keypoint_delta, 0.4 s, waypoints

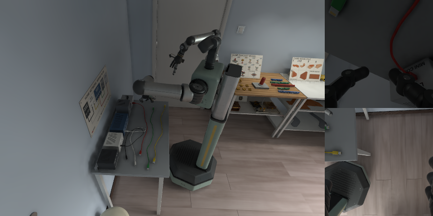R 141 707 1474, -33 95 0, -1 0 100, 126, tips 0 -75 145, 23 74 147, 0 74 147, -23 74 147. L -125 926 1245, -25 90 36, -82 0 -57, 26, tips 0 23 145, 23 -102 129, 0 -21 146, -23 -101 130. Base. Camera 1016, 3 63 78, 100 -5 0

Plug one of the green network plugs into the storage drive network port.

R500500500500500500500500500 L527507477539499540554499498i500501501m500500500r500498498
